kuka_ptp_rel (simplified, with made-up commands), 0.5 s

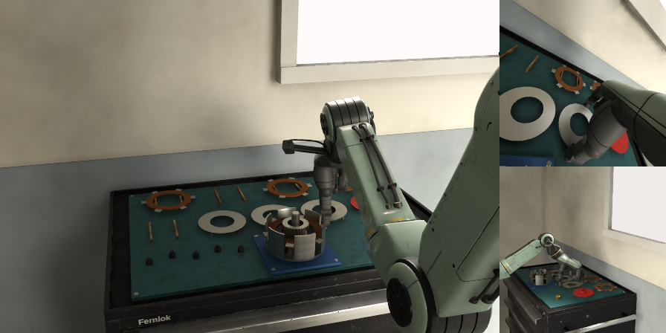R joints 10 15 104 -11 -83 16, 654 -122 20, 1 -1 -100, 88 -47 2, 64, tips 19 -1 149, 19 111 150, 8 53 82, -13 50 73. Torso joints 747. Base. Camera -142 362 476, 87 -34 -37, -37 -93 0

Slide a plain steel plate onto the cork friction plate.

PTP_REL {A1 -2.60, A2 1.73, A3 8.66, A4 -2.48, A5 -10.95, A6 1.03}
GRIP(48.7)
